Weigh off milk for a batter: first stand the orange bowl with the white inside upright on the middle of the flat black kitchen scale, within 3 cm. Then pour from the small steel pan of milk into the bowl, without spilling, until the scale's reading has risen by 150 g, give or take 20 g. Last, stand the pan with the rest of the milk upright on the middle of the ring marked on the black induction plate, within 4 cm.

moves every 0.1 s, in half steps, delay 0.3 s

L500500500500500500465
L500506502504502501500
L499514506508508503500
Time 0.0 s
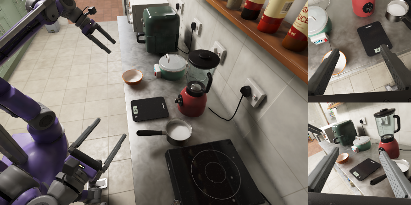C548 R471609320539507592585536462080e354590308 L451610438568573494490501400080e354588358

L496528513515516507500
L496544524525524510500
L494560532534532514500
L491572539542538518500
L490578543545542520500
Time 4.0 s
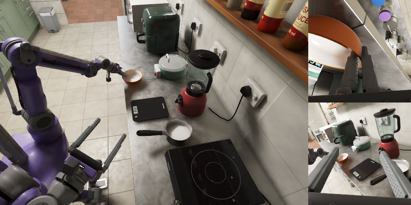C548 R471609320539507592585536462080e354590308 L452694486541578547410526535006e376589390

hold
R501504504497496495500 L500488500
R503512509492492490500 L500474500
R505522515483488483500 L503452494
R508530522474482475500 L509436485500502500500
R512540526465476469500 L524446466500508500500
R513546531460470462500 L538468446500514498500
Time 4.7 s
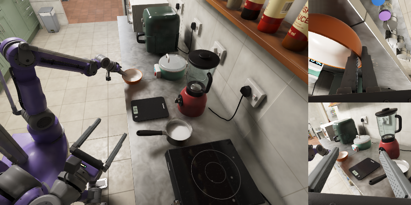C548 R471611321535509593588530464080e356589306 L452690486541578547410526535006e373588387

R514550533458468460500 L551486428500520498500
R514552533456468460500 L560494415500522498500
R517552531456470460500 L563498410500522500500
R517550531458470460500 L563498408500524500500
R517550529458468460500 L563498408498524498500
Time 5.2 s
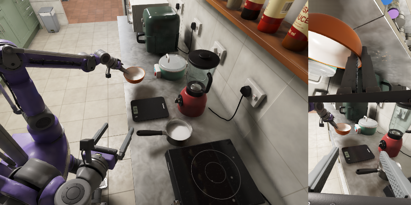C548 R475623329518534592598488485080e365587299 L462680473546578542415526545006e367587380

R519550530456468460500 L563498408498522498500
R519550528456470460500 L563500408500522500500
R519548528459470458500 L561500409500524500500
R522548526459470458500 L556500416498524500500
R522548526456470460500 L547506429498522500500
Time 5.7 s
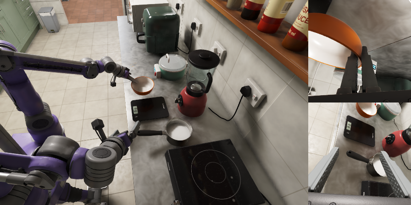C548 R480637338511564576585454526080e369586294 L479679447554578532426526562006e366587379

R523548529456468460500 L533524451498514498500
R523546529458468460500 L519538471
R524544527458470460500 L508534487
R526544527458470460500 L503524496
R526544527459470458500 L500518500
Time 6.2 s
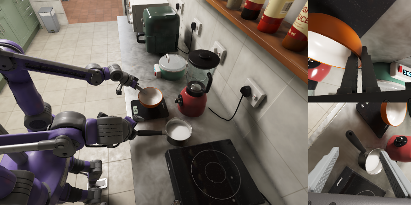C548 R486650346521584550550447569080e372586290 L491683428559578522438526574006e371587381

R526542527457468458500 L500516500
R526540527456468460500
R526538527460470462500
R524532525466474465500
R519526520471480470500
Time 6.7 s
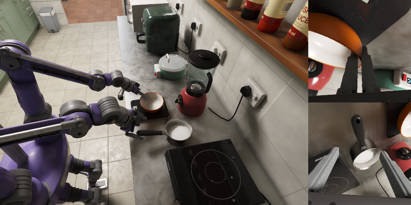C548 R493663354544586524507470595080e377586289 L492689427559578521438527574006e374588383

R514518515479486480500
R506512509488492490500
R504506503493496495500
hold
hold
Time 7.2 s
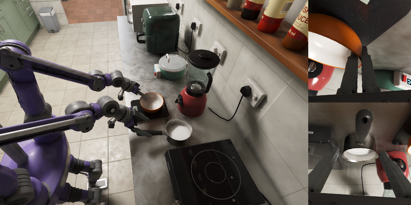C548 R498670359562577512483498599080e382587292 L492689427559578521438527574006e374588383

R506506501503500496475 L500502500502500502532
R515512505504500491500
R529524509503500482500 L500502500500500500500
R539534511504500476500 L500498502
R545536512505498472500 L494490499
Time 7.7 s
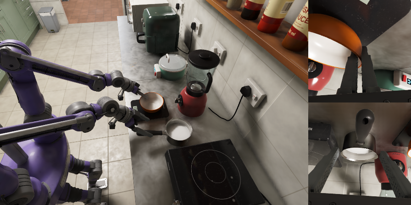C548 R499671360565575512482500598080e383587293 L492689427558578522438526574016e374588383

R545536512507498471500 L487480496
R537540511506500479500 L473464493
R527540507502500490500 L463450493502502500500
R517534505 L461452501508512501500
R510526502500500500487 L465462512516522503500
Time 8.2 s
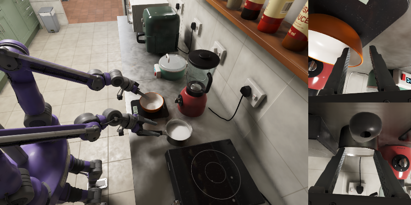C548 R510681363581557516481499598055e395590301 L490686427559578521438526574038e368587381

R508520501500500500500 L470472519522532504500
R506514501500500500460 L472478521526538505500
R504508501500500500460 L471480525526540505500
R500502500500500500471 L471480527527540507500
L471480527527540507500
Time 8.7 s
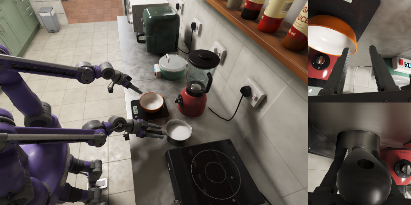C548 R514688364582555516481500598035e401592306 L480675429561577520453514587038e357586375

L473480528528540505500
L470482529528540505500
L470482529527540507500
L473482526525538507500
L475484524524534504500
